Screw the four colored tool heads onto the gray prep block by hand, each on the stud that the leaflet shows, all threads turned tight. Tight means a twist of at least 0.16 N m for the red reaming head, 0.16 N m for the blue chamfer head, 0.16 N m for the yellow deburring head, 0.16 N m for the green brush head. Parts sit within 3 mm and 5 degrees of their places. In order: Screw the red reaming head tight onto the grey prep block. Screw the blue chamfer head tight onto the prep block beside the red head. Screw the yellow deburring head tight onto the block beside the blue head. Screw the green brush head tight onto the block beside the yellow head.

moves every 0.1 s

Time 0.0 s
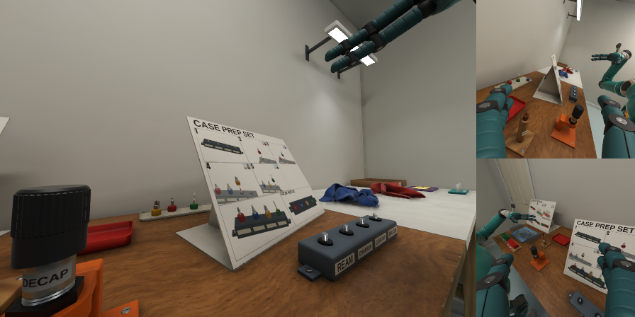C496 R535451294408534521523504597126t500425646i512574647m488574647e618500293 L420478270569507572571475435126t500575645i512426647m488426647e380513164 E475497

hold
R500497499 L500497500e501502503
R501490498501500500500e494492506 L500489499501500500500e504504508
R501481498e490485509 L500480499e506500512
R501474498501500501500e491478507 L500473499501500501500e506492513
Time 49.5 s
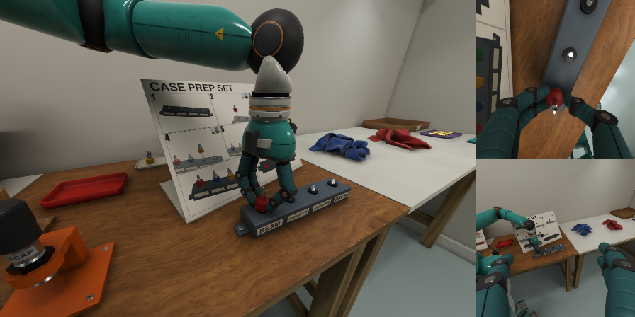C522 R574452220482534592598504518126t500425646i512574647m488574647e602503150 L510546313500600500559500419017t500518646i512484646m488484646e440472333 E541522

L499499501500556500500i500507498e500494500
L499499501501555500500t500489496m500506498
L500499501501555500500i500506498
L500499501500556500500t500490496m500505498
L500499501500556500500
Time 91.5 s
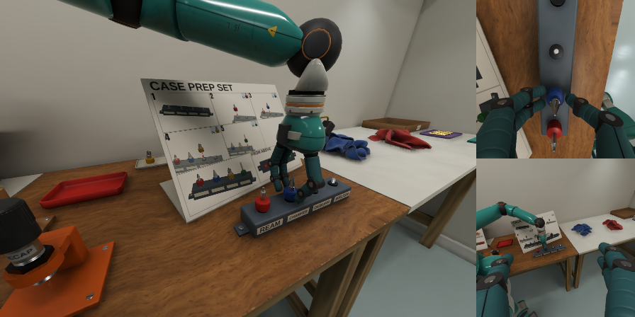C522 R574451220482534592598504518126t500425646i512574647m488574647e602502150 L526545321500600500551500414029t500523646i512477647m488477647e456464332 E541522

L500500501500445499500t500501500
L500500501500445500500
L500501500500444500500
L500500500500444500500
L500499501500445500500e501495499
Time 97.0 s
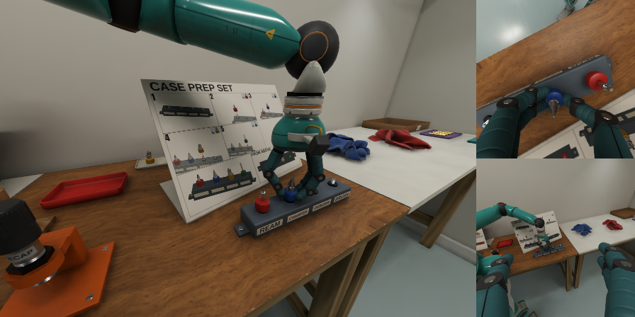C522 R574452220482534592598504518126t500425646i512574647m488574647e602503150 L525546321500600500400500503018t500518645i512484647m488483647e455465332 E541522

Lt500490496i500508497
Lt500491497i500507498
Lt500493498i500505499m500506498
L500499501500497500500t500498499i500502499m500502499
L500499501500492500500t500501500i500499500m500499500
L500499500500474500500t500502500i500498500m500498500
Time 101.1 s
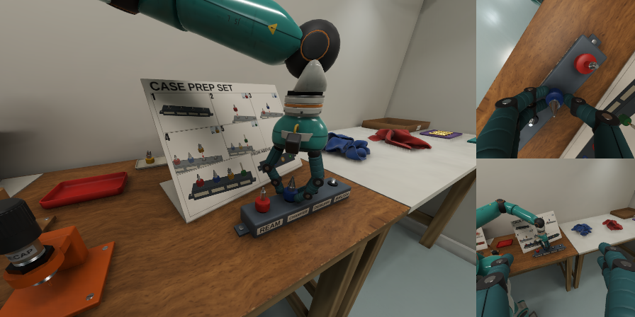C522 R574451220482534592598504518126t500425646i512574647m488574647e602502150 L525545321500600500412500548021t500520646i512482647m488482647e457459331 E541522

L500500500500508500500t500495498i500505498m500505498
L500500500500526500500t500488495i500509496m500510496
L500500500500545500500t500484493i500512495m500513495
L500499500500553500500t500484493i500512496m500513495
L500499500500555500500t500486494i500510497m500512496e499500500
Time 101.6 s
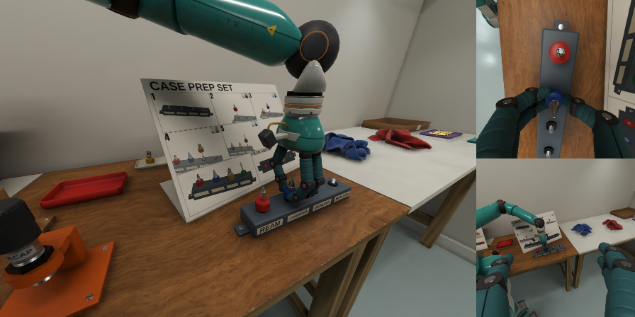C522 R574451220482534592598504518126t500425646i512574647m488574647e602502150 L525546321500600500461500592017t500518645i512485646m488483646e456460331 E541522

L500499500500556500500i500509497
L501499500500556500500t500485494i500509497m500513496
L501499500500556500500t500486495m500512496
L500499499500556500500t500484494i500510497m500513496
L500499499500556500500t500487495i500508497m500511496e500499500
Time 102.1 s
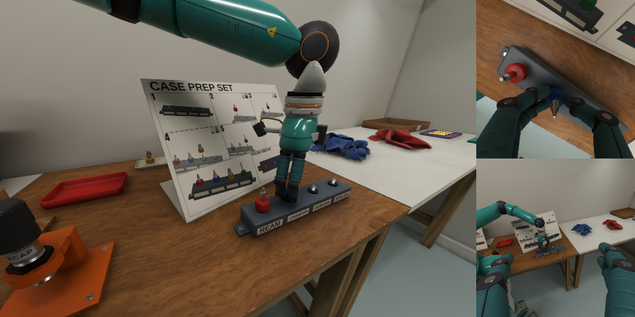C522 R574451220482534592598504518126t500425646i512574647m488574647e602502150 L526546321500600500560500580017t500518645i512485646m488483647e456462331 E541522

L500499499500555500500t500486494i500508497
L500499499500555500500t500485494i500509497m500512496
L500499499500556500500t500483493i500510496m500513495
L500499499500556500500
L499499499500555500500e500499500
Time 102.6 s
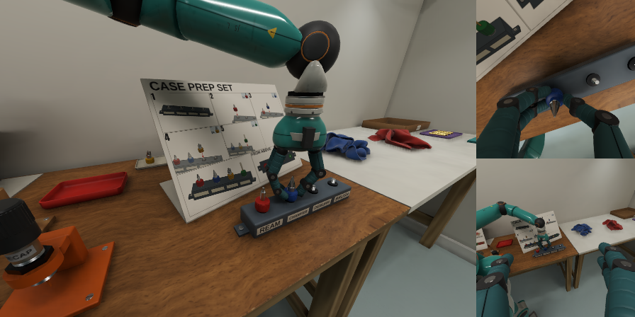C522 R574451220482534592598504518126t500425646i512574647m488574647e602502150 L526546321500600500600500491017t500518645i512485646m488483646e456463332 E541522

L499499499501555500500t500484493m500512495
L499499499501556500500
L499499499500556501500
L499499499500556501500
L498499499500556500500
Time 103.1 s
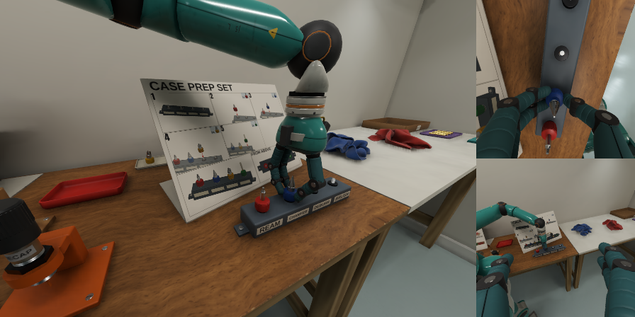C522 R574451220482534592598504518126t500425646i512574647m488574647e602502150 L526546321500600500543500410017t500518645i512485646m488483646e456464332 E541522

L498499500500556500500e498498500
L498499500500555500500
L498498500500555500500
L498498500500556500500
L499499501501556500500t500483493i500511496m500514495
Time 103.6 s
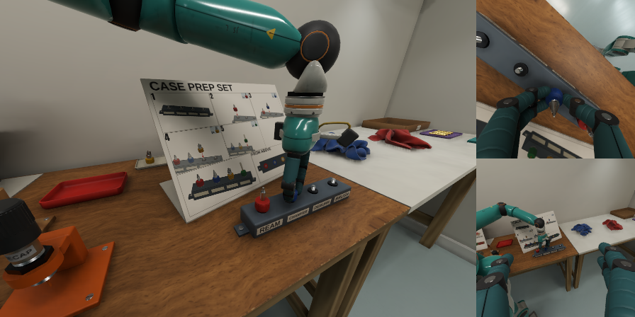C522 R574451220482534592598504518126t500425646i512574647m488574647e602502150 L525546320500600499445500417017t500518645i512485646m488483646e455464332 E541522

L499498501501555500500
L499498501500556500500e500497500
L499498501500555500500t500486494i500510496m500512495
L500498501501552500500t500489496i500507498m500510497
L500499501501533500500
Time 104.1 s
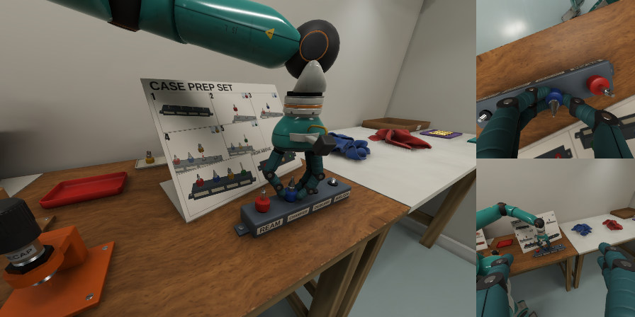C522 R574451220482534592598504518126t500425646i512574647m488574647e602502150 L525546321500600500400500498017t500518645i512484647m488483647e455465332 E541522

L500498501500512500500i500508497m500511496
Li500507497m500510496
L500499500500500500500
Lt500492497i500506498m500508497
L500499501500498500500t500497499i500502499m500503499
L500499501500492500500t500501500i500499500m500499500
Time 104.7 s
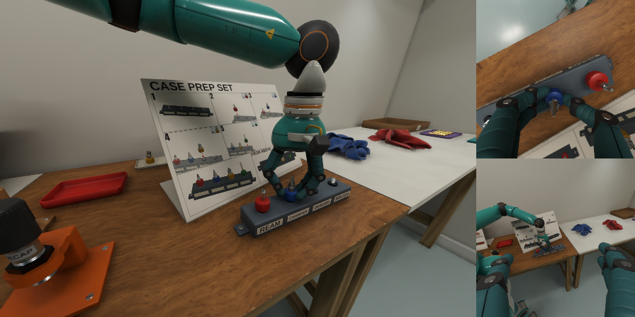C522 R574451220482534592598504518126t500425646i512574647m488574647e602502150 L525546321500600500400500501019t500519645i512483647m488482647e455465332 E541522

L500499501500475500500t500502500i500498500m500498500
L500499500500457500500t500503500i500497500m500497500
L500500500500448500500t500504500i500496500m500496500e501497499
L500501499500446500500m500496500
L500500499500447500500t500501500i500497500
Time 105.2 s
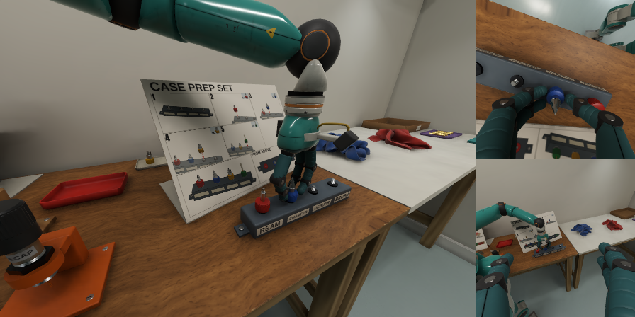C522 R574452220482534592598504518126t500425646i512574647m488574647e602503150 L525546321500600500432500427028t500523645i512479647m488478647e455464332 E541522

L500501499499447500500i500498500
L501500500500447499500t500501500
L500500500500446500500t500501500e501496500
L500500500500447500500
L500500500500447500500
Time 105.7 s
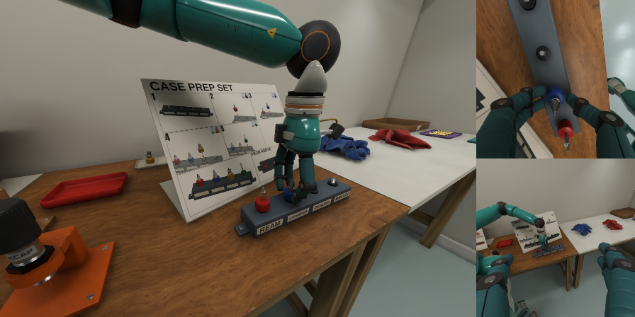C522 R574451220482534592598504518126t500425646i512574647m488574647e602502150 L525546321500600500524500403030t500524645i512477647m488477647e456464332 E541522

L501499500500446500500
L500499500500446500500
L500500500500447500500e501496499
L500500501500447500500
L501500501500446500500
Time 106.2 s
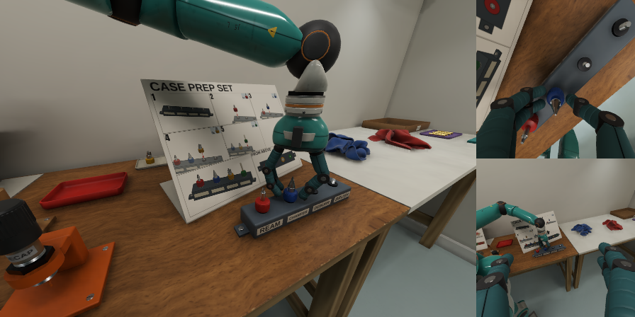C522 R574452220482534592598504518126t500425646i512574647m488574647e602503150 L526546321500600500594500467030t500524645i512477647m488477647e456463332 E541522

L500501500500447500500
L500500500500447500500
L500499501500447500500e501496500
L500500501500447500500
L500500500500446500500
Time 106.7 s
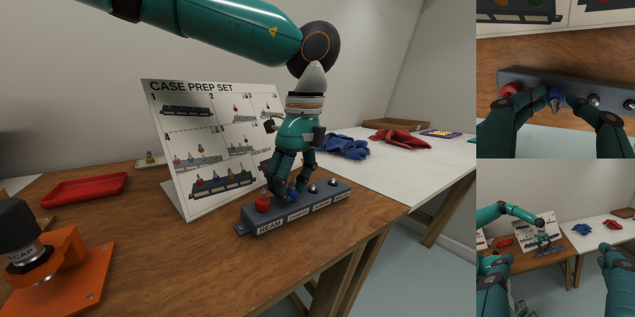C522 R574451220482534592598504518126t500425646i512574647m488574647e602502150 L526546321500600500579500561030t500524645i512477647m488477647e456462332 E541522

L500499500500447500500
L499499500500450500500
L499500500500468500500
hold
hold
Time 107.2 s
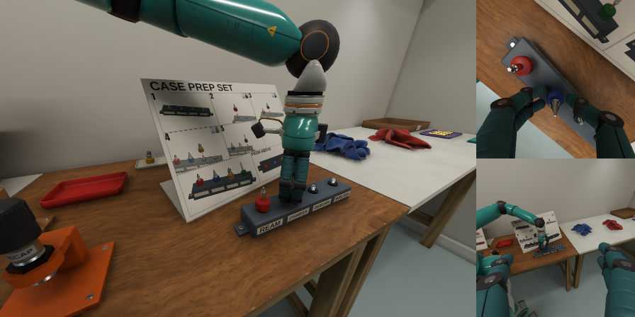C522 R574451220482534592598504518126t500425646i512574647m488574647e602502150 L525545321500600500533500594030t500524645i512477647m488477647e456462332 E541522

L500500500500500500500
hold
Lt500496500i500505500m500505500
L500500501500501500500t500495500m500506500
L499500501500503500500t500495500i500506500m500506500e500496499
L499500500500504500500t500495500i500506500m500506500
L499500500500508500500t500499500i500506500m500501500
L500501500500525500500t500500499i500506499
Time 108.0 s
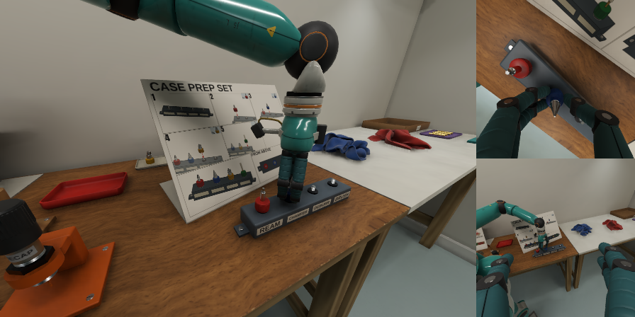C522 R574452220482534592598504518126t500425646i512574647m488574647e602503150 L525546321500600500540500592019t500520646i512484647m488482647e456461331 E541522

L500500501500542500500t500492497i500505498m500507498
L501500501500551500500t500479491i500512494m500517493
L501500500500553500500t500469485i500521490m500525489
L501500500501553500500t500468483i500522489m500527488
L500499499500552500500m500526488e501499500
